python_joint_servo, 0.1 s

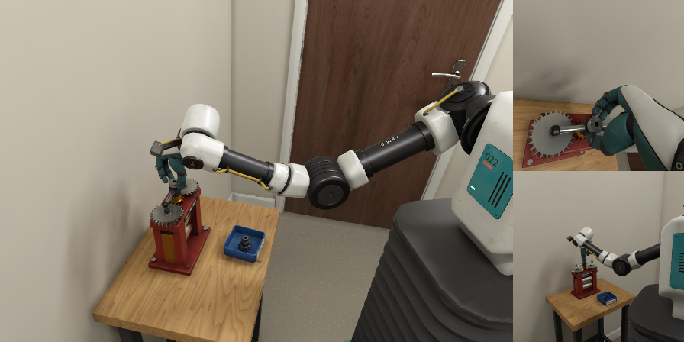R joints 55 2 63 -26 -89 44, 655 -329 247, 0 0 -100, 63 -78 0, 30, tips 14 23 124, 24 70 125, 6 68 125, -9 41 59, -21 40 53. Torso joints 344. Base. Camera 580 413 789, -15 -81 -57, -99 16 4
arm.servo_j([0.954, 0.039, 1.094, -0.452, -1.558, 0.767])
arm.gripper.move(0.030)
arm.move_thumb(0.014, 0.023, 0.124)
arm.move_index(0.024, 0.070, 0.125)
arm.move_middle(0.006, 0.068, 0.125)
arm.move_ring(-0.009, 0.041, 0.059)
arm.move_little(-0.021, 0.040, 0.053)
torso.move(0.344)
base.move(0.000, 0.000, 0.000)

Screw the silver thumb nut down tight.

arm.servo_j([0.886, 0.132, 1.273, -0.109, -1.509, 0.304])
arm.gripper.move(0.035)
arm.move_thumb(0.015, 0.021, 0.124)
arm.move_index(0.024, 0.071, 0.126)
arm.move_middle(0.006, 0.071, 0.125)
arm.move_ring(-0.009, 0.040, 0.062)
arm.move_little(-0.022, 0.040, 0.057)
